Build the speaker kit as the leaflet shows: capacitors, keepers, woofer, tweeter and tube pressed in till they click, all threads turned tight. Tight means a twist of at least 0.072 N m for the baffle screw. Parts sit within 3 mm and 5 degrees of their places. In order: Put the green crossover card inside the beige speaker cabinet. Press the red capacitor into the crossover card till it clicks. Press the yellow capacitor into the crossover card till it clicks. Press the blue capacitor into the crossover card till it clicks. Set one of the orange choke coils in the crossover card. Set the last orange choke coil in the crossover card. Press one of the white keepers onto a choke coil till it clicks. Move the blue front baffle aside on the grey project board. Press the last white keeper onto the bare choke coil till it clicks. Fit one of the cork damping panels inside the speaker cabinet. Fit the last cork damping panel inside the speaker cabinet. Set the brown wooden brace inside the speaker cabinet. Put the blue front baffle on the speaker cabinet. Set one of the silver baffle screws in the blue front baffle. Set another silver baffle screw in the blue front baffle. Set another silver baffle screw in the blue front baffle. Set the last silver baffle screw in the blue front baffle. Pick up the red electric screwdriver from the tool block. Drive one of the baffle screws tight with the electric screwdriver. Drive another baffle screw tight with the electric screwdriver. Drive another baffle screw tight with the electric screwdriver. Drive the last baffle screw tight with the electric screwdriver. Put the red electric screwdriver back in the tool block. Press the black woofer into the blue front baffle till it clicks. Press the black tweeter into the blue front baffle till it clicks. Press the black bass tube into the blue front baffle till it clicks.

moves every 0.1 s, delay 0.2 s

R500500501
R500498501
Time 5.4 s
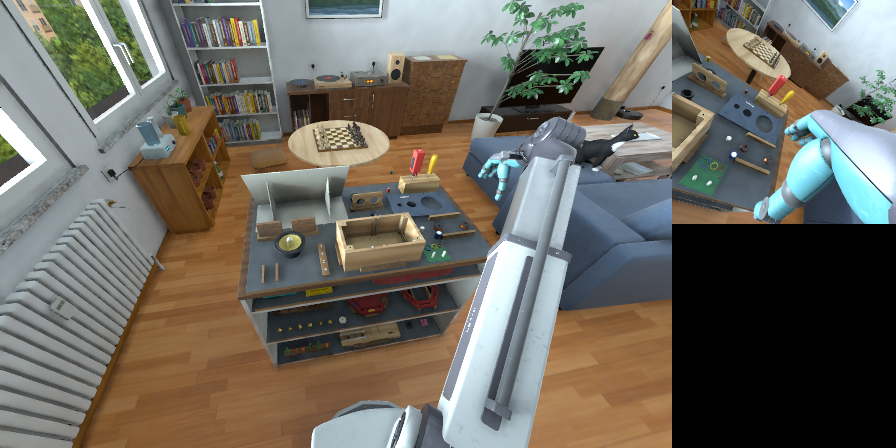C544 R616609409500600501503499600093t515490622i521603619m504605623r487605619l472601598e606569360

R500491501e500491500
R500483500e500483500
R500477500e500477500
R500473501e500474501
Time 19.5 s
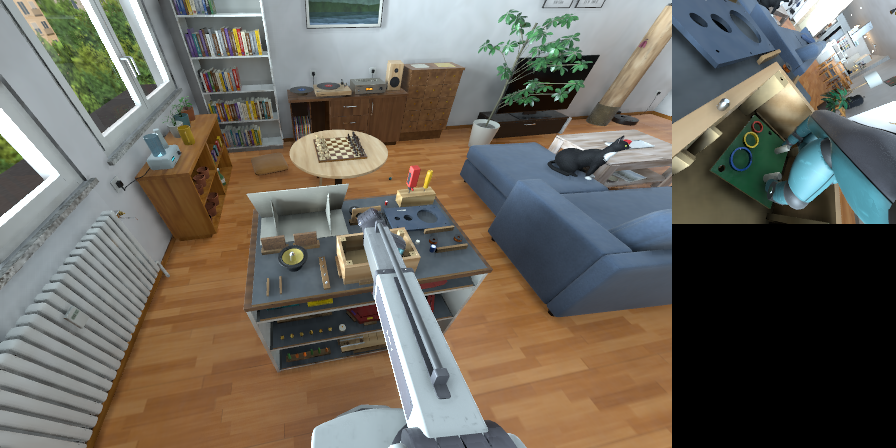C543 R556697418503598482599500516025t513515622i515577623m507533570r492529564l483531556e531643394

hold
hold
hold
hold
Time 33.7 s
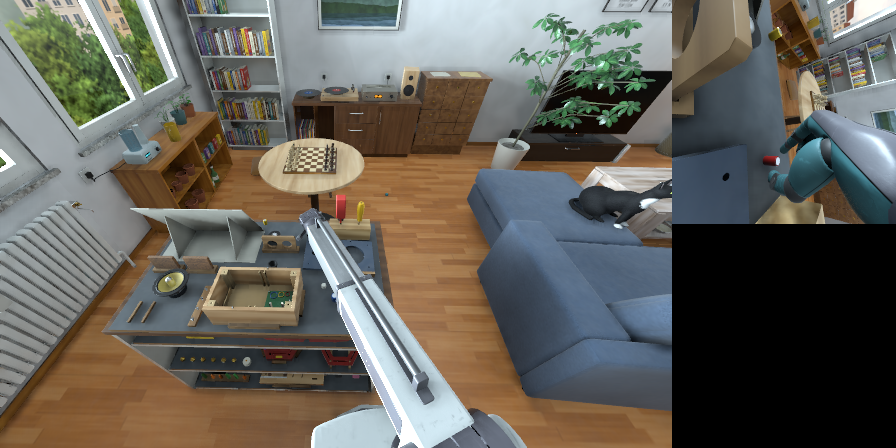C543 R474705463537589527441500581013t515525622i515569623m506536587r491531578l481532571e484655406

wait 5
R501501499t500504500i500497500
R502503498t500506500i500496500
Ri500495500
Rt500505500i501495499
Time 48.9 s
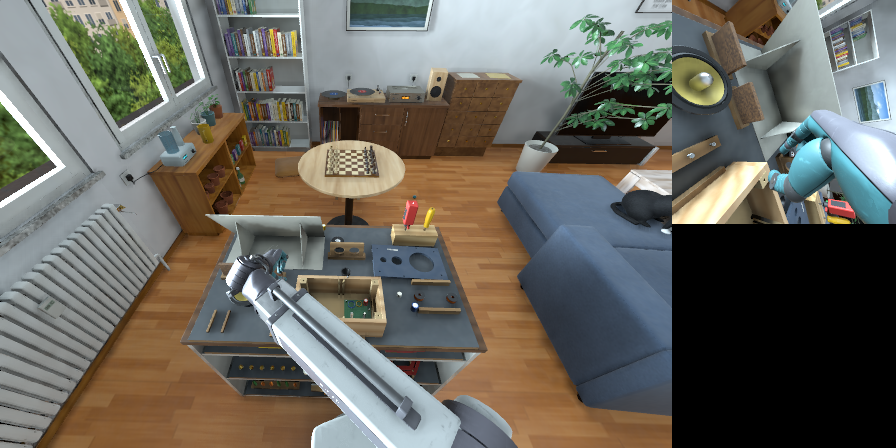C543 R456666371543589514470499595013t515525622i515570623m506536587r491531578l482533570e466620322

R514465541500488500500
R515469544500487500500
R516472546500487500500
R516477548500486500500
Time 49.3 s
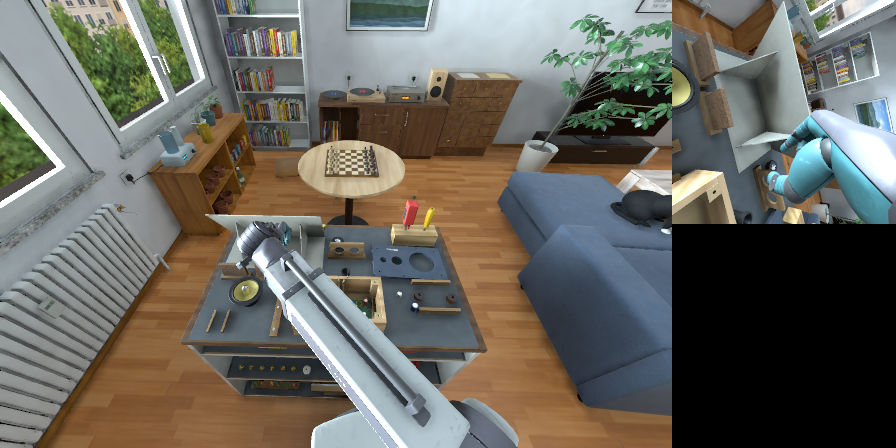C543 R461650386540589520456500590015t515524622i515571623m506536587r491531578l482533570e473607334

R517482550501485500500
R518488552501485501500
R518494552500485501500
R518501553500485500500
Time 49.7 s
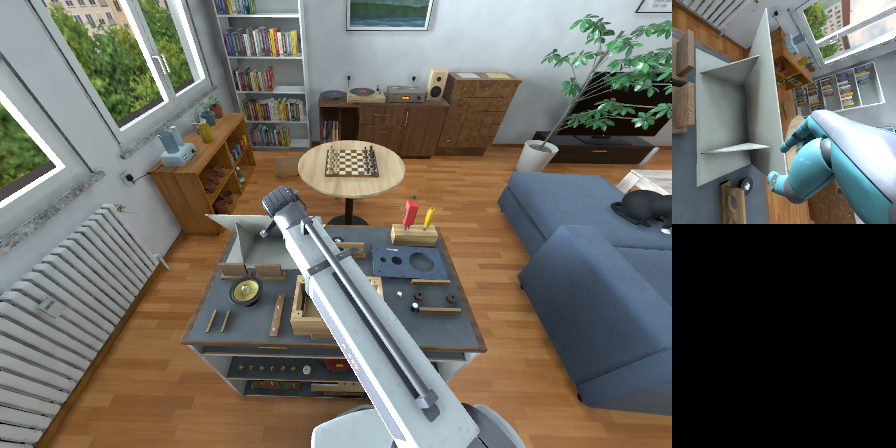C543 R467639406536589528438500579015t515524622i515571623m506536587r491531578l482533570e483598352

R518507552501485500500
R517514552501485501500
R517519551500485501500
R516525548500485500500
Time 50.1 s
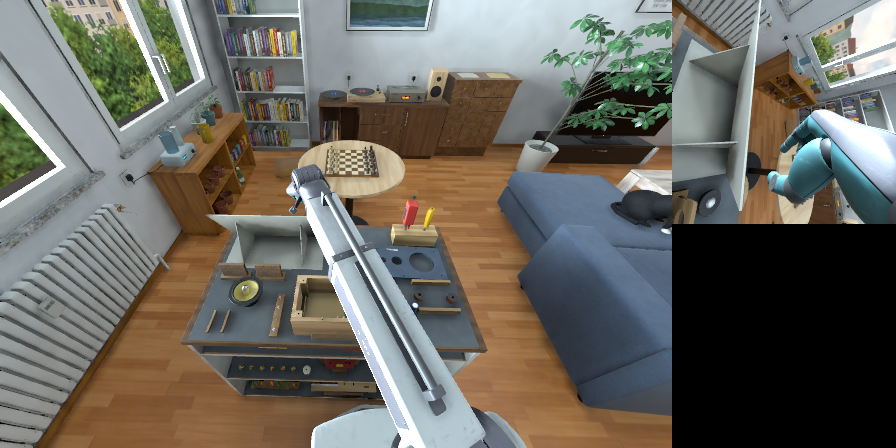C543 R473639430529589535422500563015t515524622i515571623m506536587r491531578l482533570e493597375

R515530546500486500500
R514534542500488501500
R513538539500488501500
R512544533500490501500
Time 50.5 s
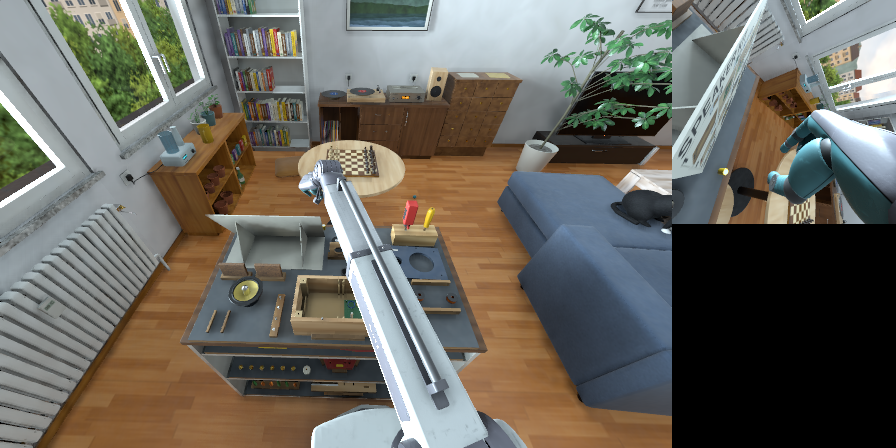C543 R480648451521589541411500545015t515524622i515571623m506536587r491531578l482533570e503605397

R510548527500492500500
R506552518500495500500
R504554510500497501500
R502554504
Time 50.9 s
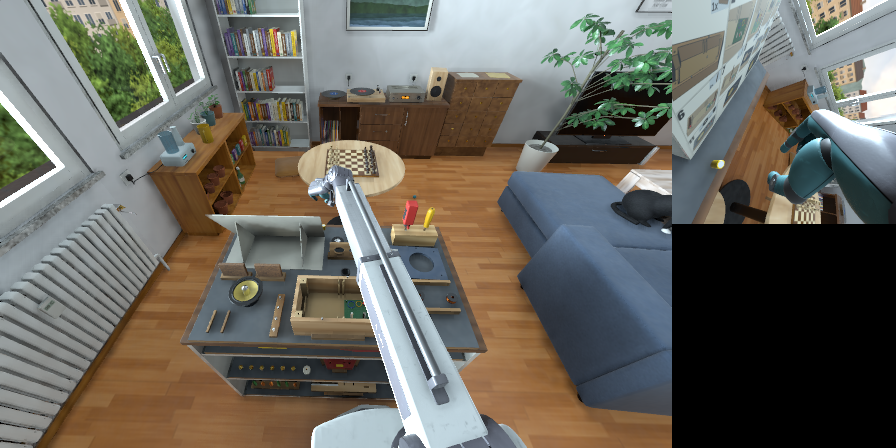C543 R484666466514589543405500531015t515524622i515571623m506536587r491531578l482533570e510620414

R501549501
R500541499
R500530499
R500515500
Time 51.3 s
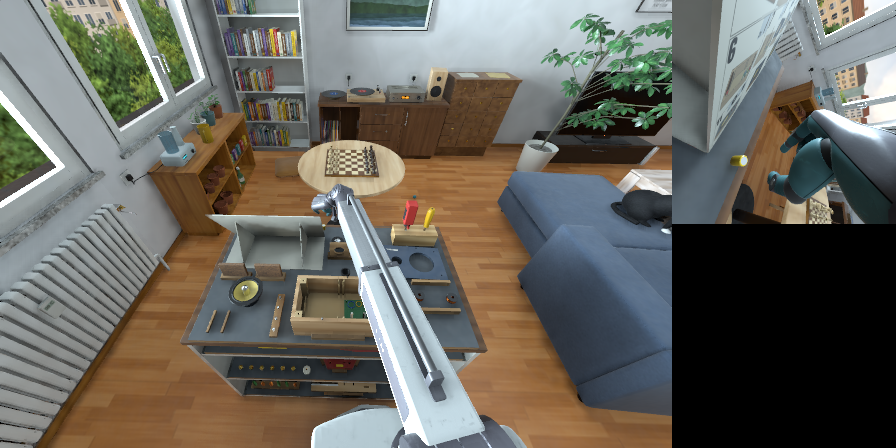C543 R485689469512589543404499529015t515524622i515571623m506536587r491531578l482533570e512640418

R501504500
hold
hold
hold
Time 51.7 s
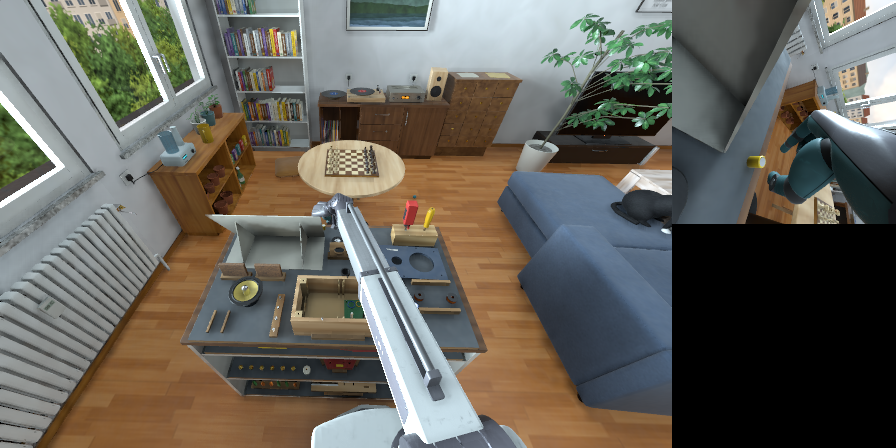C543 R485697469512589544404499529015t515524622i515571623m506536587r491531578l482533570e511648418

hold
R501500500
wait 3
R501510501500500499500
R501520502
R500522502
R501518501
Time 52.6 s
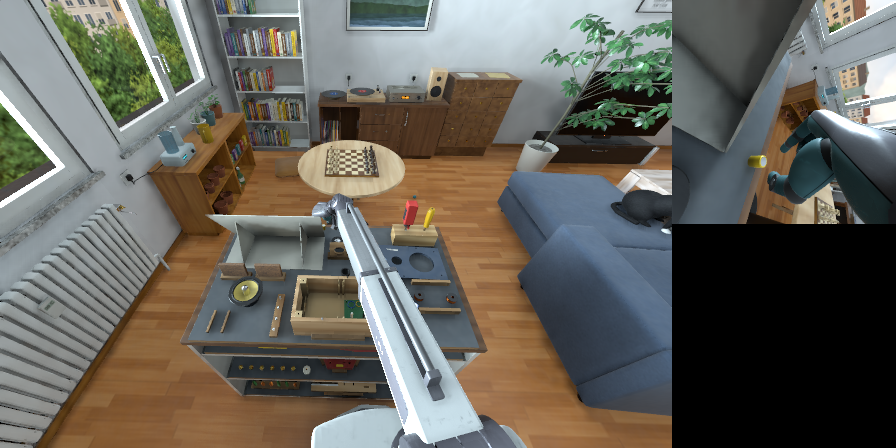C543 R485699469513589544404500529015t515524622i515571623m506536587r491531578l482533570e511649418

R501511500
hold
hold
hold
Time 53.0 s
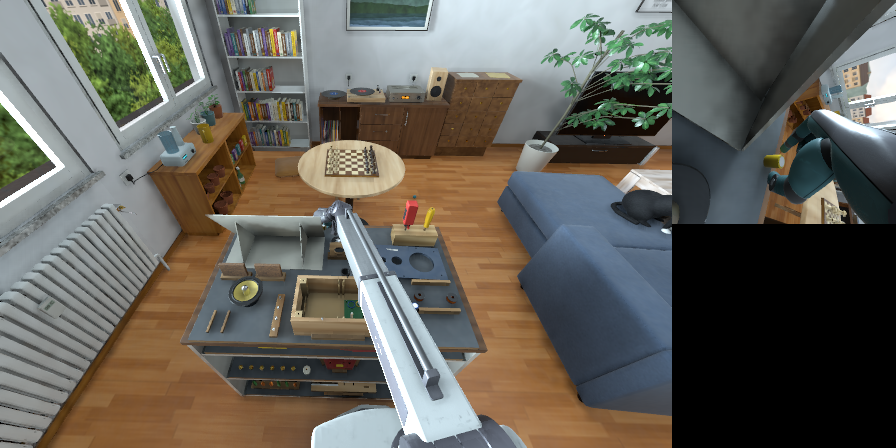C543 R485707469513589544404500529015t515524622i515571623m506536587r491531578l482533570e511656418

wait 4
R502501499t500504500i500498500
R503501499t500506500i500496500
hold
R501500500t500505500i500495500
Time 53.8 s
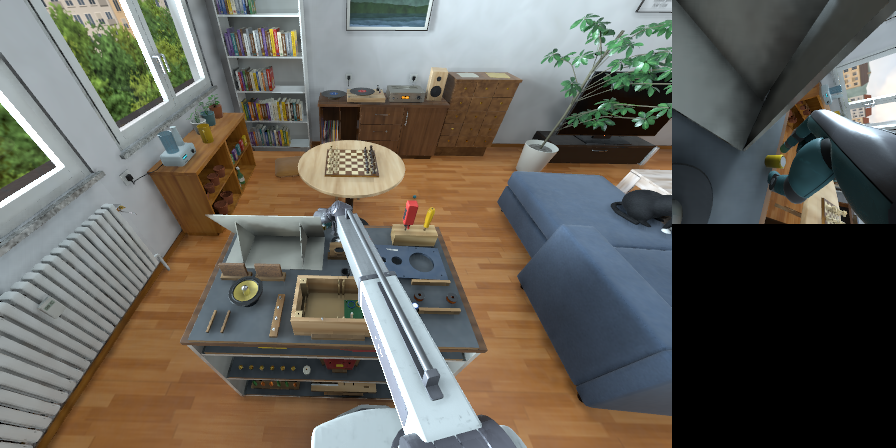C543 R485707469513589544404500529013t515526622i515570623m506536587r491531578l482533570e511656418

Rt500504500i501495499
R501500500t500504500i501495499
Rt500504500i500498500
Rt500502500i499505501
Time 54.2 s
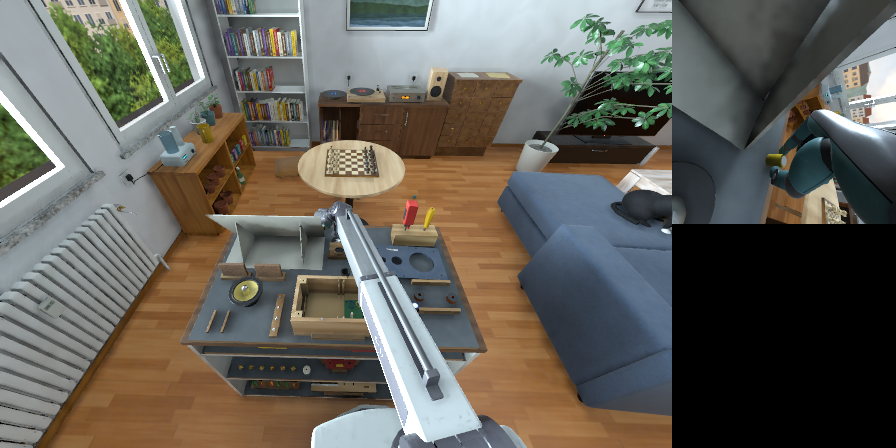C543 R485707469513589544404500529003t515532622i516564622m506536587r491531578l482533570e511656418

Rt501504498i500501500m500500499r500500499
Rt501508497i501494499m500499496r500499496l501499497
Rt501514495i502486497m500498496
Rm500498496r500499496l502499496
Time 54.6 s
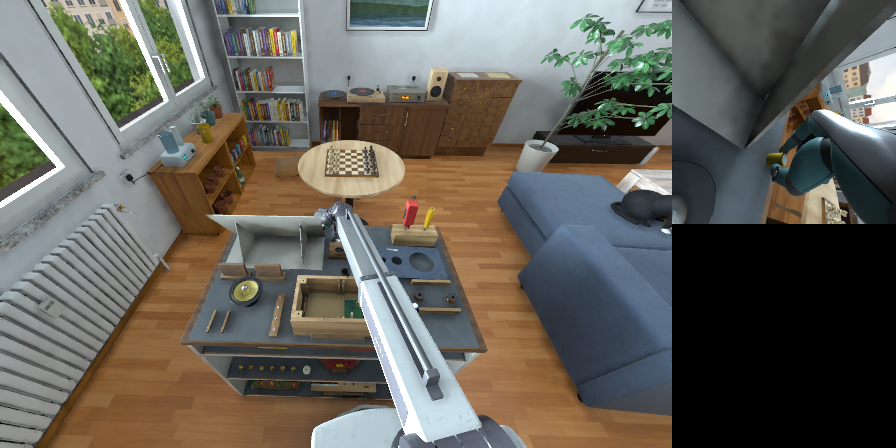C543 R485707469513589544404500529001t515535621i516566623m506536586r491531578l482533570e512656418

Rm501498496r500499496l502500496
Rt501511496m501499496r500499496l502500496
Rm500499496r500499496l501499496
Rm500499496r500499496l500499496
Rm500499496r500499496l500499496
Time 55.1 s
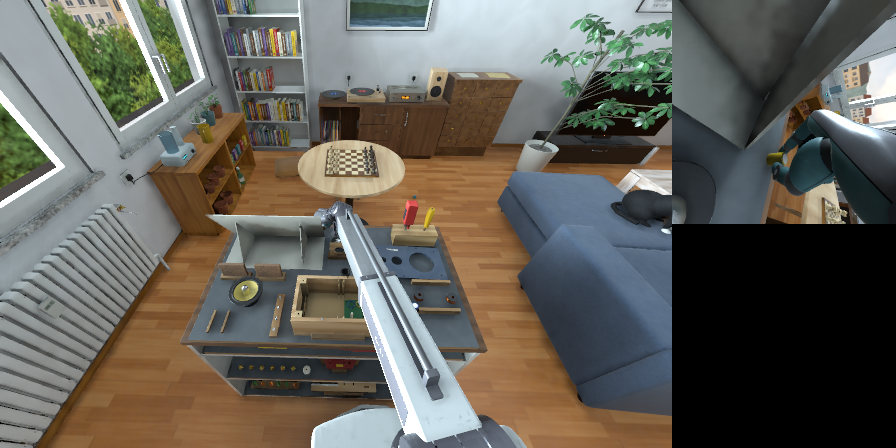C543 R485707469513589544404500529000t515537621i516564622m507534579r492530572l484531563e512656418

R501497500m500499496r500499496
R501485500m500499496r500499496l500500498
R501471501m500499496r500500496
R501459503
R500452505t502511496m500500497l501501499
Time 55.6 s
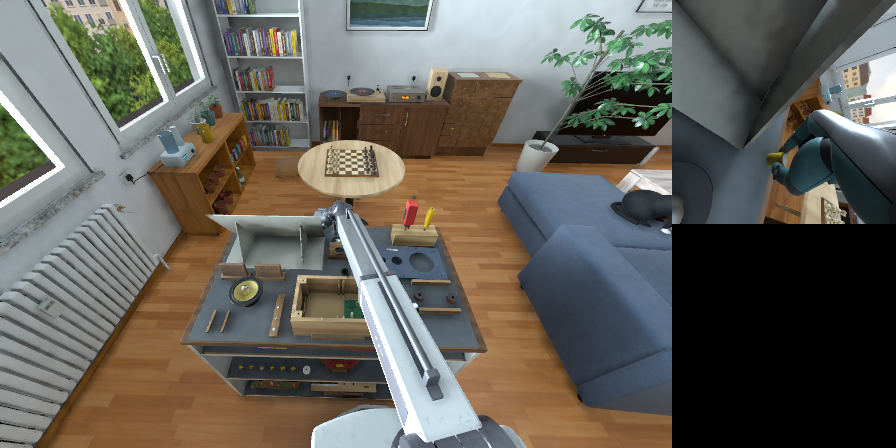C543 R485705469513589544404500529000t515537621i516564622m507532574r492528567l483530558e512654418

R499448507
R499448508r500501497
R500449508
R500448508
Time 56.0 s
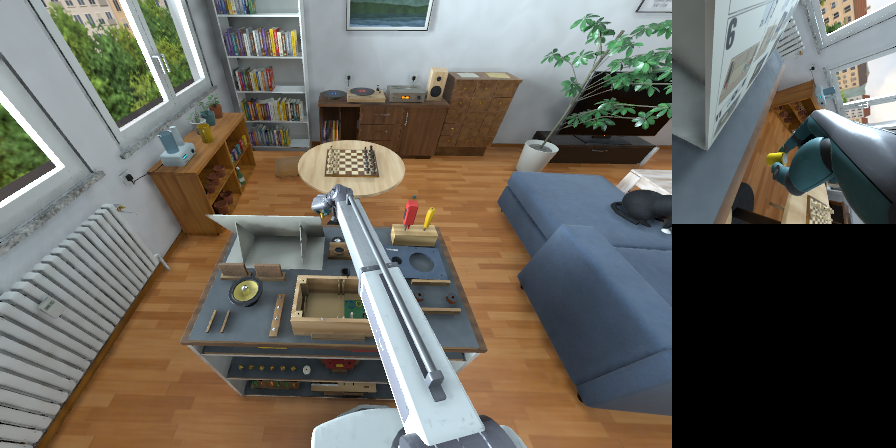C543 R485688470513589544404500529000t515536621i516564622m507532571r492528565l483531557e511637419

R500448507
R499450507
R499455507
R500463506
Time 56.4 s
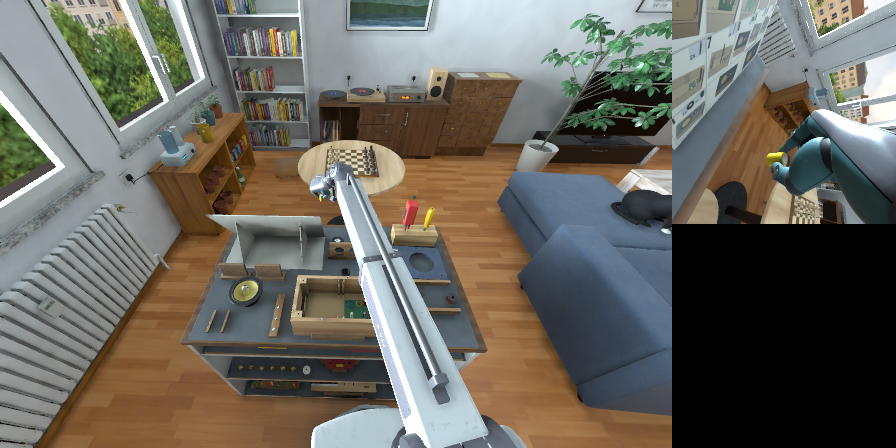C543 R484663474513589544404500528000t516536621i516564622m507532570r492529564l483531556e511617422

R501478503
hold
hold
hold
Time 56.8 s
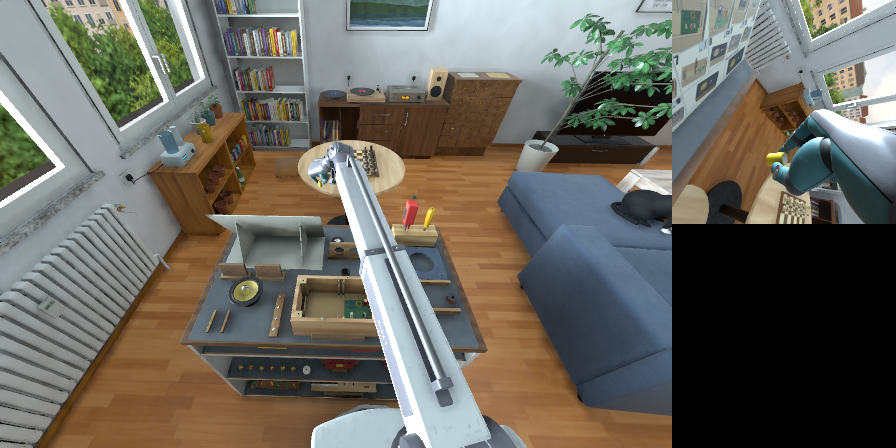C543 R484647476513589544404500528000t516536621i516564622m507532570r492529564l483531556e510604425

B499500500
B492499500
B480496500
B466492500
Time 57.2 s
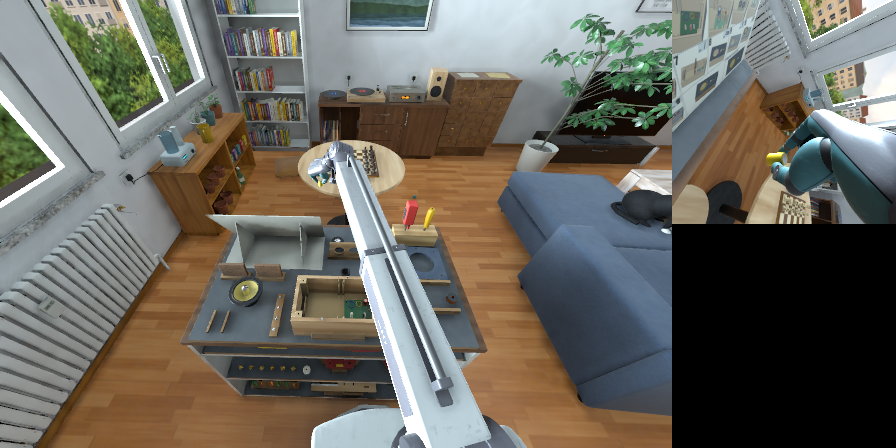C543 R484647476513589544404500528000t516536621i516564622m507532570r492529564l483531556e510604424

R502495496501500500500 B455489501
B446488501
B443487500
B444487500
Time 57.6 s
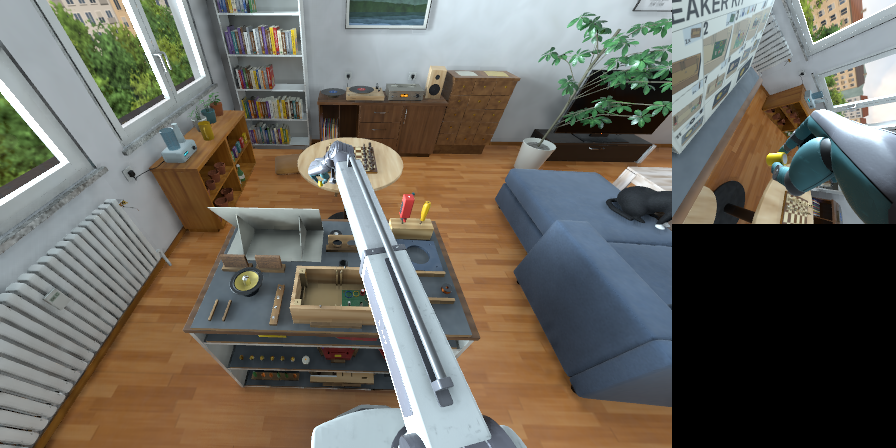C543 R484646471513589544404500528000t516536621i516564622m507532570r492529564l483531556e511602419

B449488501
B457490501
B469493500
B483496500
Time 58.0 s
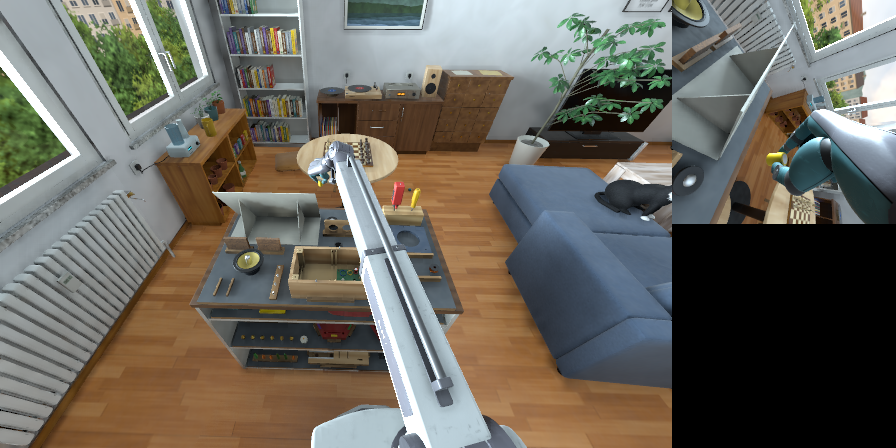C544 R483649472513589544404500528000t516536621i516564622m507532570r492529564l483531556e510606419

hold
hold
hold
hold
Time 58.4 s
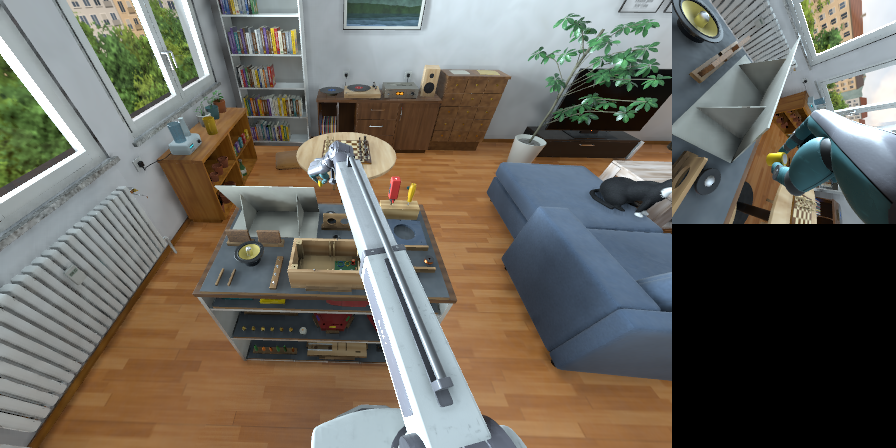C542 R482644479513589544404500528000t516536621i516564622m507532570r492529564l483531556e509601428

R503486495503502501500
R506477490505504502500
R512488476504509501500
R517507464502515501500
